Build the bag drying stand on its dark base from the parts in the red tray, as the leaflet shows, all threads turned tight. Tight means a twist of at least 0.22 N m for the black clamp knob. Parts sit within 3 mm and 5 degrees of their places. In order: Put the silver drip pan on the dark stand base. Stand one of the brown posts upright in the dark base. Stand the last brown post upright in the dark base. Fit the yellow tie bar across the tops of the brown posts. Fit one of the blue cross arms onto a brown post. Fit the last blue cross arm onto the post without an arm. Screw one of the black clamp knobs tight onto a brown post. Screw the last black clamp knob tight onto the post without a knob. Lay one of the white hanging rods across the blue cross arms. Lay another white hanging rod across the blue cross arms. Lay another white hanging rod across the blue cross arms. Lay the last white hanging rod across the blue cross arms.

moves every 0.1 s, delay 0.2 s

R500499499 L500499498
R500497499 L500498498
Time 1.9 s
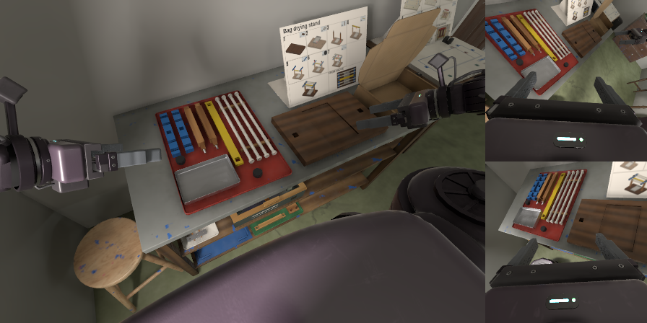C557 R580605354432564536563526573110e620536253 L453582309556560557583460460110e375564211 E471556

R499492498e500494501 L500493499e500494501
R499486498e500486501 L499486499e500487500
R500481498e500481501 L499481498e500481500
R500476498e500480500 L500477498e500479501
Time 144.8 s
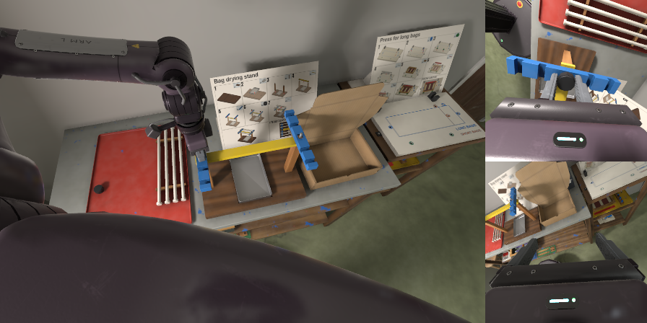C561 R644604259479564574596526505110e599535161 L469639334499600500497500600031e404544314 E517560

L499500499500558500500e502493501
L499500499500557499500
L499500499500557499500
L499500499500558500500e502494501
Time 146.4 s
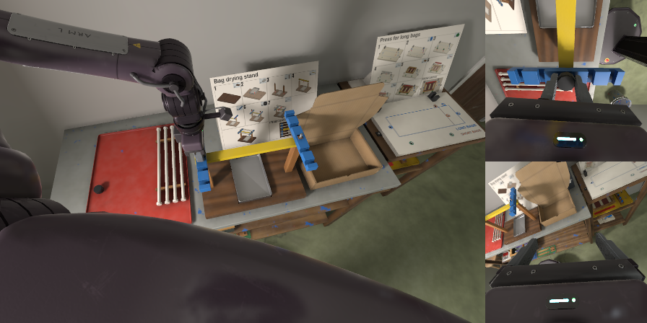C561 R644604259479564574596526505110e598535161 L469639334500600501511501401031e406536314 E517560

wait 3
L498498499
hold
hold
L498498499500519500500e499504500
L498498499500534500500
L498498499500525500500
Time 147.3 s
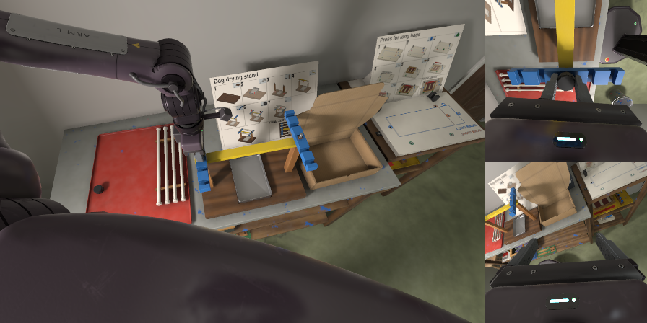C561 R644604259479564574596526505110e598534160 L468639334500600500493500400032e405537314 E517560

L499498499500511500490
L500498499500504500490
hold
hold
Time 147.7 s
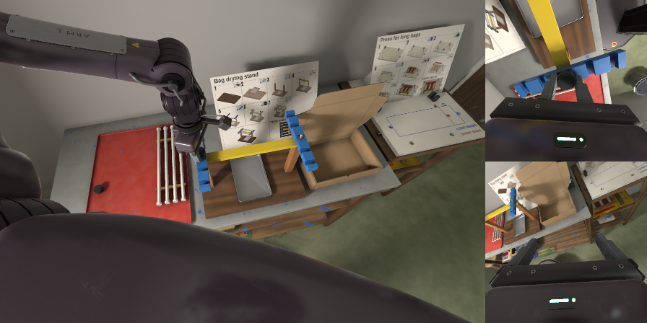C561 R644604259479564574596526505110e599534160 L468639334500600500479500402033e405537314 E517560

hold
L500498499500501499522
hold
L498500499
hold
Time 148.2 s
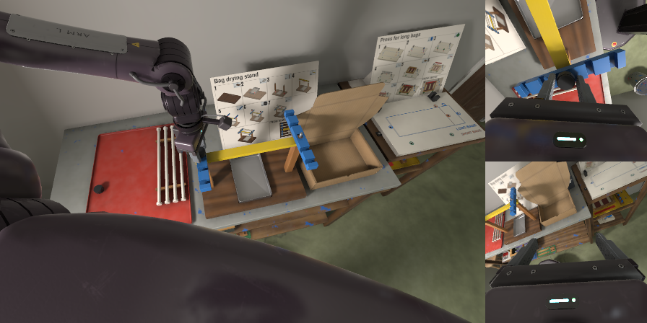C561 R644604259479564574596526505110e598535161 L469639334500600500478500402053e405537314 E517560

L498494500
L497483499
L487477498500496500500
L469479498500490500500
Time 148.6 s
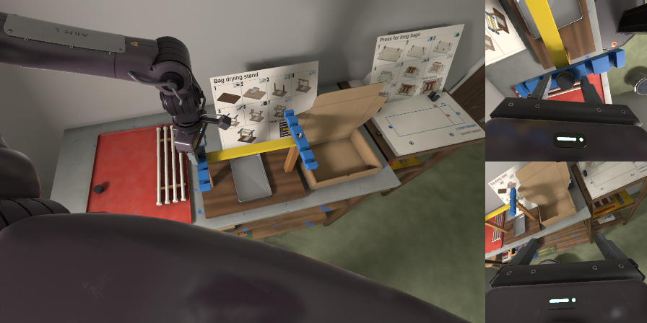C561 R644604259479564574596526505110e598534161 L469637334501600500478500402055e404536313 E517560

L453485498500485500496
L443494497500481500500
L439501498500480500495
L438506498500480500500
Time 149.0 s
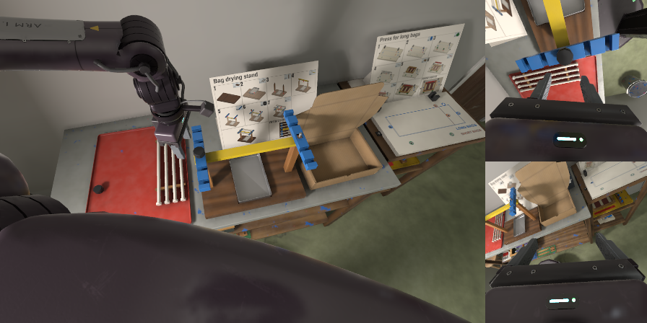C561 R644604259479564574596526505110e598534161 L453629333501600501495501400055e388540298 E517560

L446508498500482501500
L459508499500486501500
L468508499500489501500
L468508499500489501500
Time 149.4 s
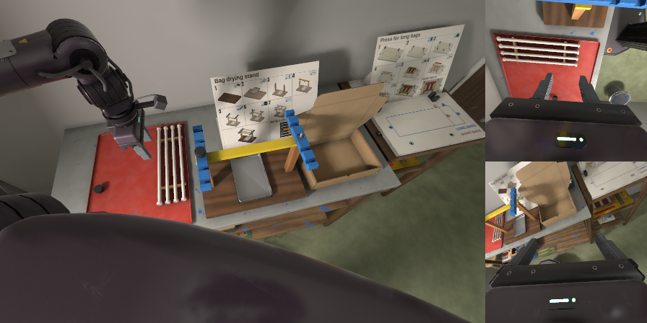C561 R644604260479564574596526505110e599535161 L428632333501600501526500403050e378550281 E517560

Re500500500 L459511499500486500500e493506477
L449517498500482500496e493502475
L443523497500480501500e494500477
L445525498501480500495e497502483
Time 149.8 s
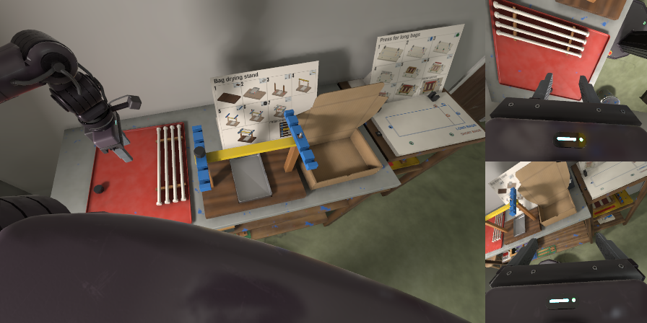C561 R644604260479564574596526505110e599535161 L412636332501600500543500410050e374554270 E517560

L448529498500480500500e498502489
L451532499500480500500e500502496
L454537499500480500500
L457541499501480500500
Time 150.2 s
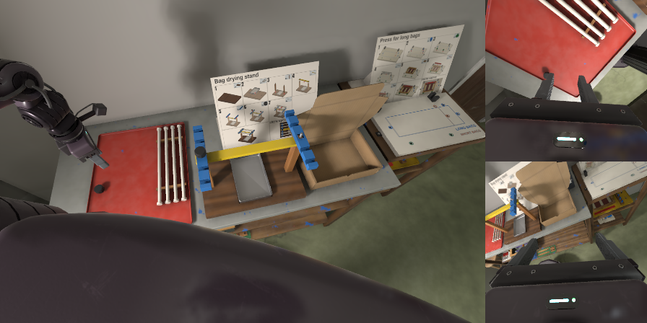C561 R644604260479564574596526505110e599535161 L389649332501600500569499428045e374554265 E517560

L461545498501480501500
L467547498501480501500
L475547499500481500500
Re501500500 L482544499500483500500e513511534
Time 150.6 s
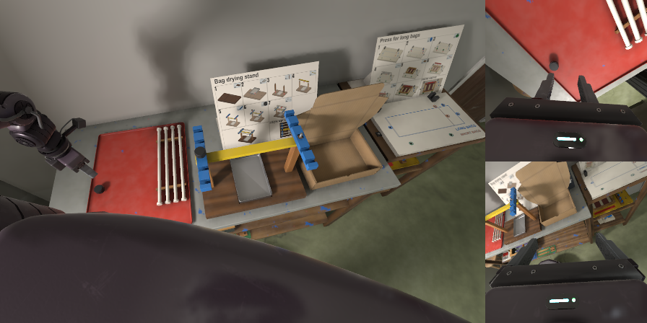C561 R644604260479564574596526505110e599535161 L370668332500600500588500453045e376554275 E517560

L490535499501488500500
L493531496501490500500
L497517497500495500500
hold
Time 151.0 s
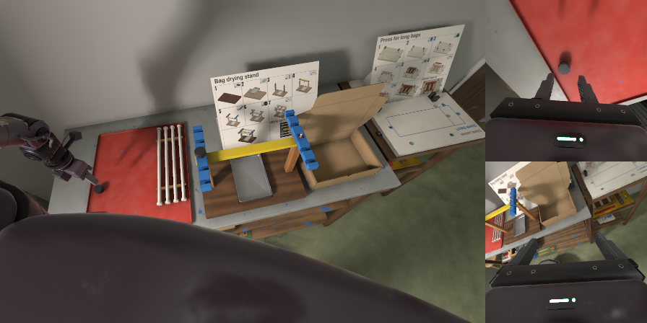C561 R644604260479564574596526505110e599534161 L362685331500600500596500473045e381558286 E517560

hold
hold
hold
hold
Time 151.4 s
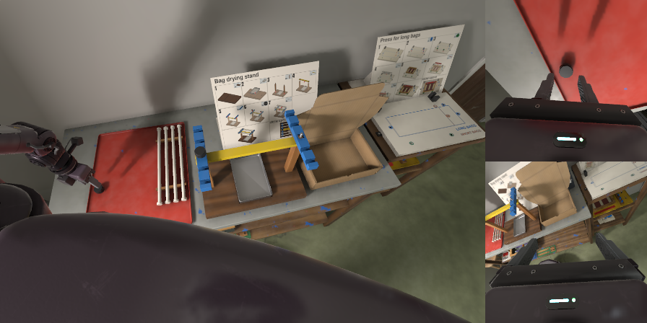C561 R644604260479564574596526505110e599534161 L362688331500600500597500475045e381559287 E517560

L501500499
L502500499
hold
hold
L500510498500499500500
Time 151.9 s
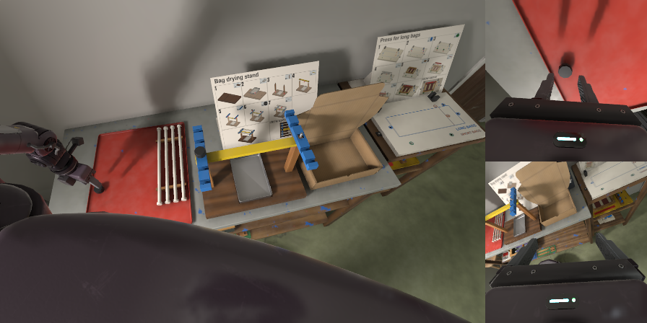C561 R644604260479564574596526505110e599534161 L362688331500600500597500475045e381559287 E517560

L500520498500498500500
L500522498
L500519499
L500516499
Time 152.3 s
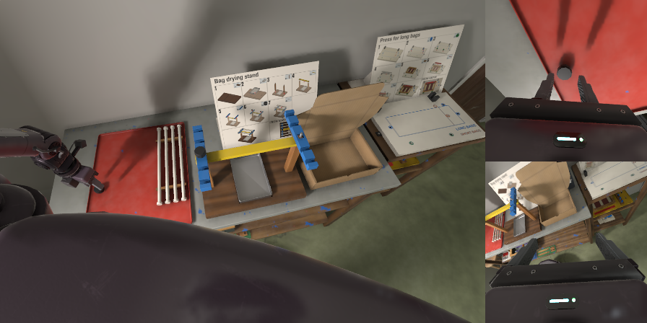C561 R644604260479564574596526505110e599534161 L362695331500600500597500477045e384564291 E517560

L500514499
L500508499
hold
hold
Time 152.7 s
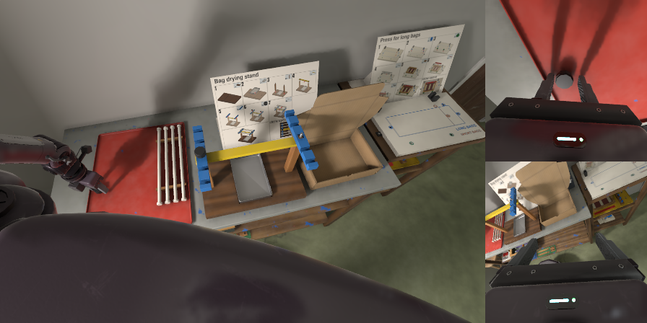C561 R644604260479564574596526505110e599534161 L362701331500600500597500477045e387569293 E517560

L500499499501499501460
L500499499500500501460
L500499499500500500460
hold
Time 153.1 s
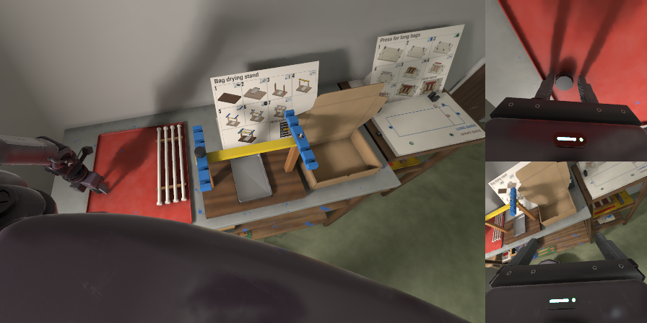C561 R644604260479564574596526505110e599534161 L362701331500600500597501478045e387569293 E517560

L500500499500500500467
hold
L500498499
L500491499
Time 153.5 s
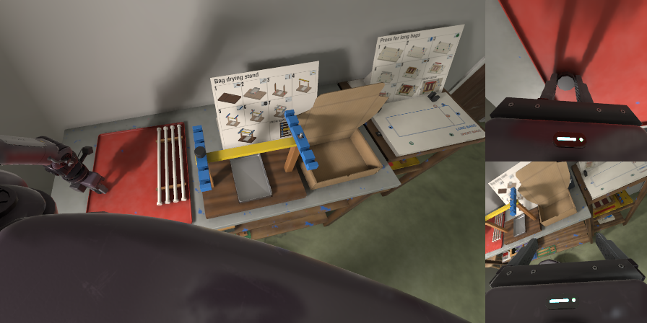C561 R644604260479564574596526505110e599534161 L362701331500600500597500477032e387569293 E517560

L500483499
L500476499
L500473499
L500477499
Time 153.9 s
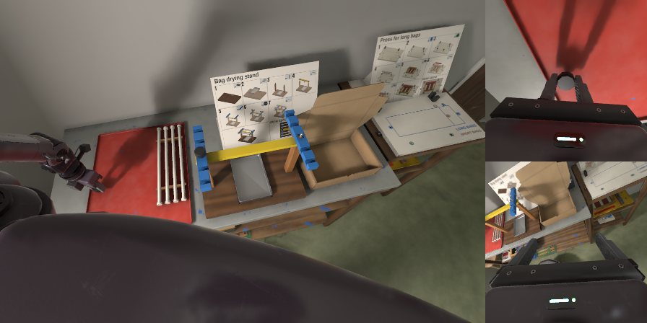C561 R644604260479564574596526505110e599534161 L362694331499600500597501477032e384563290 E517560

L500484499
L500492500
hold
hold
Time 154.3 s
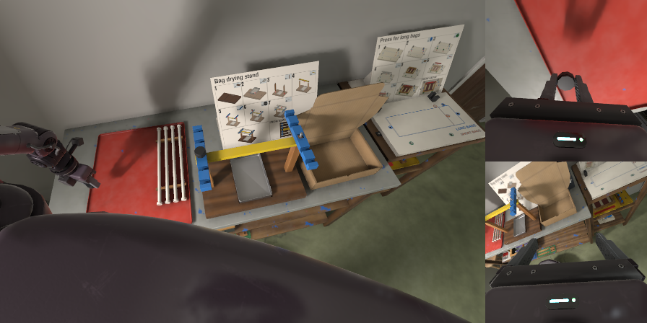C561 R644604260479564574596526505110e599534161 L362687331500600500597500477032e381559286 E517560

hold
L505488499500499500500
L511475500500498500500
L519464501500496500500
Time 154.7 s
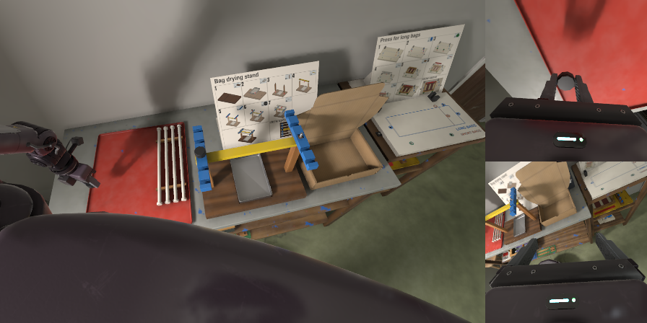C561 R644604260479564574596526505110e599534161 L364684331500600500598500478032e380558285 E517560

L527457501500495500500
L535453502500495500500
L540453503500494499500
L544456505500494499500
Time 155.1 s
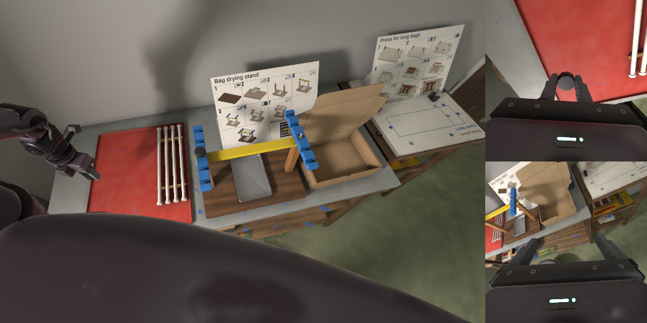C561 R644604260479564574596526505110e599534161 L375667332499600501599501485032e376551273 E517560

L547459505499494500500
L549461505499494500500
L551463505499494500500
L552466504500494500500
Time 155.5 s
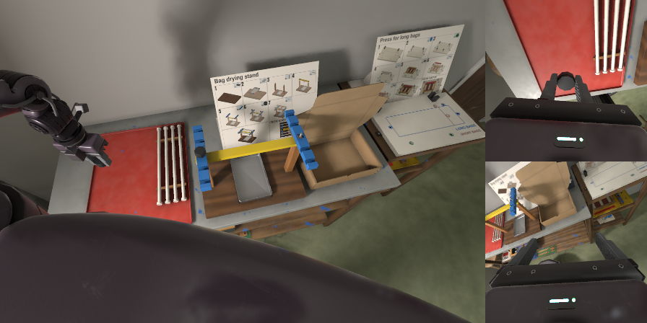C561 R644604260479564574596526505110e599534161 L395649335500600501600500494032e375550270 E517560

L549470504500495500500
L534480502500497499500
L518490501499498499500
L510494500
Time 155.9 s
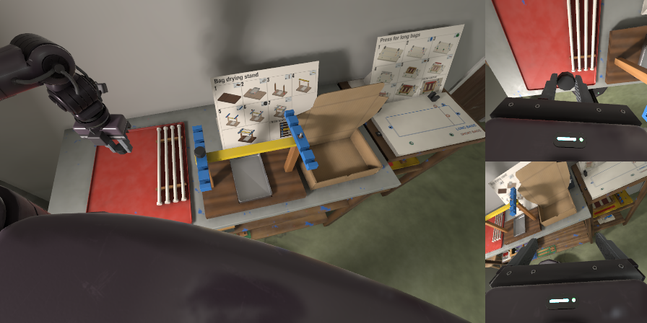C561 R644604260479564574596526505110e599534161 L416636337499600501600501501032e376551277 E517560

L509495500500499500500
L509495500
L510494501500499500500
L511495500
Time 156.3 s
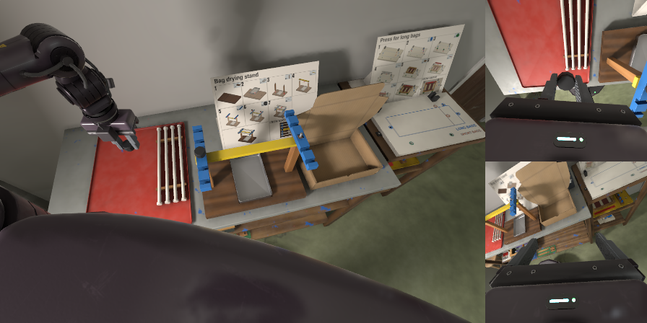C561 R644604260479564574596526505110e599534161 L420634337500600500600500503032e378551280 E517560

L510495500500499500500
L509494501e502498506
Re500499501 L509494500500499499500e503492507
Re500500500 L515492500500498500500e505489511
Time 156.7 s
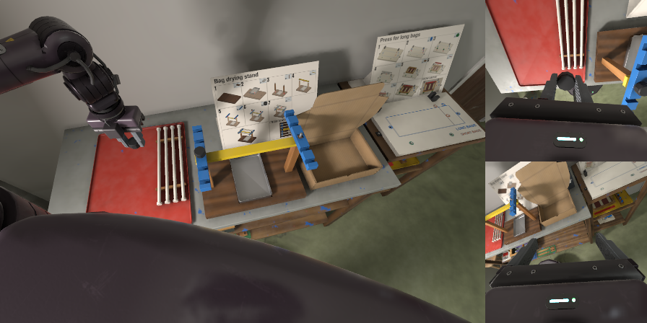C561 R644604260479564574596526505110e599535161 L425632338500600500600500504032e379551283 E517560

L535484503501496500500e514483525
L552475505500494500500e522474537
L558474506500494500500e530472541
L559478506500494500500e535470539
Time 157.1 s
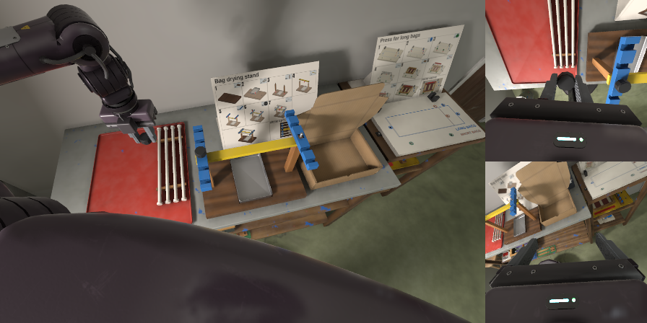C561 R644603260479564574596526505110e600534161 L439625339500600501600500510032e385543293 E517560

L559480505500494500500e542463536
L558481505500494499500e547467532
L558483505500494499500e550472528
L558486505500494499500e553475524
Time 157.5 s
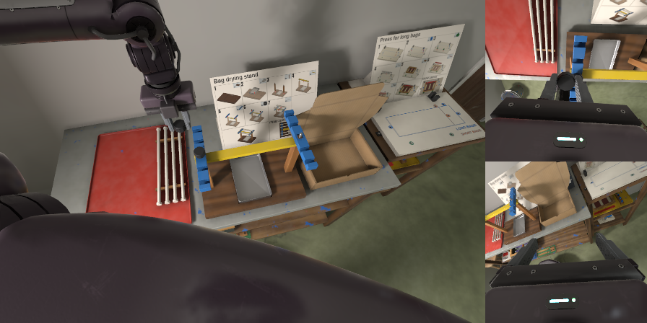C561 R644604259479564574596526505110e598534161 L468615342499600500598501520032e402528309 E517560

L559488506500495499500e555482521
L560490506500495499500e555491518
L561493506500494499500e558493514
L560496506500494500500e561491508
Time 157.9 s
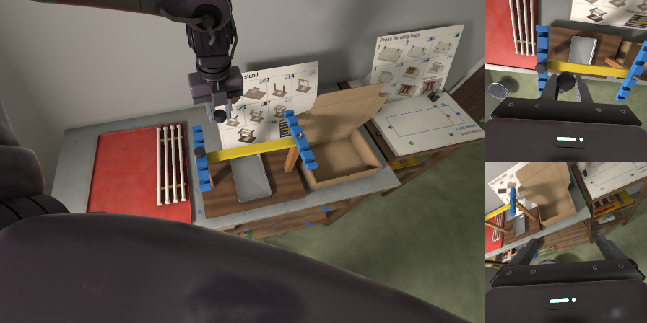C561 R644604259479564574596526505110e598534161 L496610345500600500596500529032e426520319 E517560

L559501505501494500500e562497505
L559506505501495499500e561507503
L558512506500495499500
L554519506500494499500
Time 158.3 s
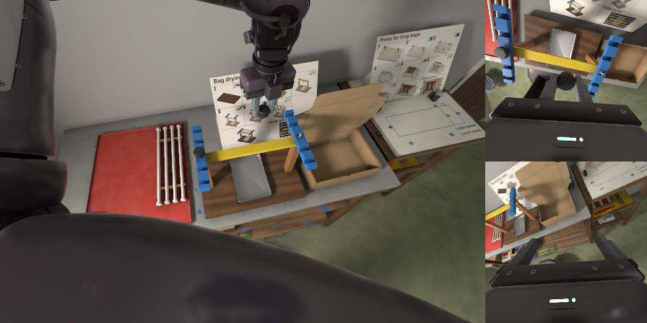C561 R644604259479564574596526505110e598534161 L523612349499600500593501537032e453519321 E517560

L545526504501495499500
L534529503501496500500
L521524502501497500500
L510516501501498499500
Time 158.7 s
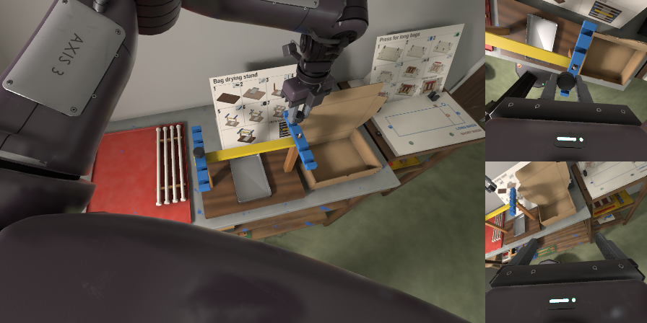C561 R643604259479564574596526505110e597534160 L541622350499600500590501543032e475530319 E517560

L502507501
hold
hold
hold
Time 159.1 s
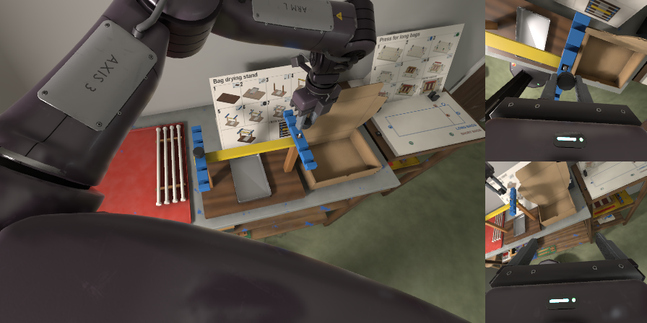C561 R643604259479564574596526505110e597534160 L544627351500600500589500545032e479534318 E517560

L498500499
hold
L498501499
L498503499
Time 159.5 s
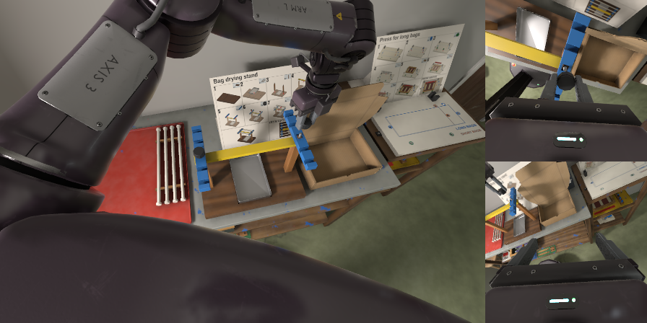C561 R644604259479564574596526505110e597534160 L544627351500600500589500545032e479534319 E517560

L497504499
L497505499
L498505499
L499505499
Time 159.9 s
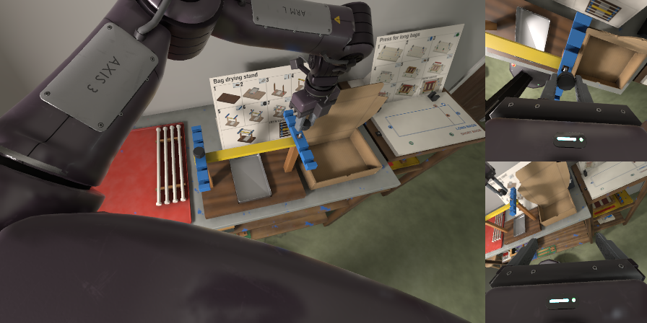C561 R643604259479564574596526505110e597534160 L544629351500600500589500545032e479535319 E517560

L498504499
L498504499
L498505499499500500500
L498505499
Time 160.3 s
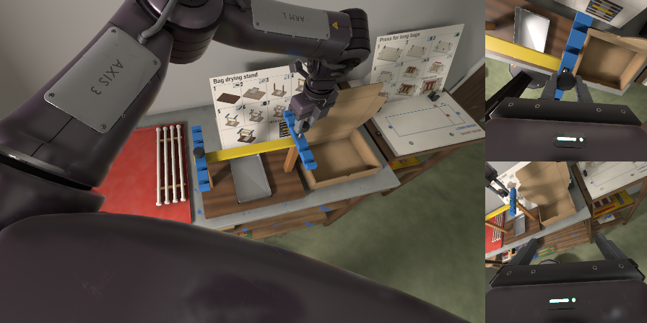C561 R643604259479564574596526505110e597534160 L544632351500600500589500545032e480536319 E517560

L498505499
L498505499
L498504499
L498504499
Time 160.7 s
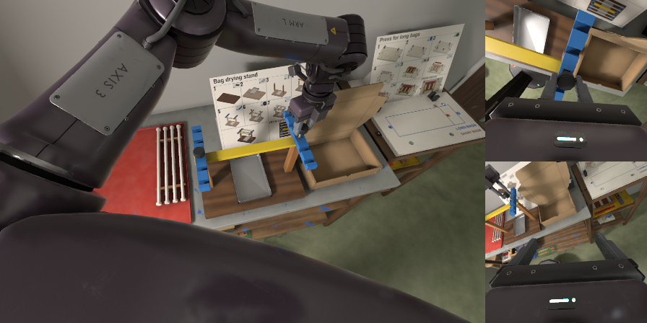C561 R643604259479564574596526505110e597534160 L544634351500600500589500545032e480538319 E517560

L498505499
L498505498
L498504499
L498504499
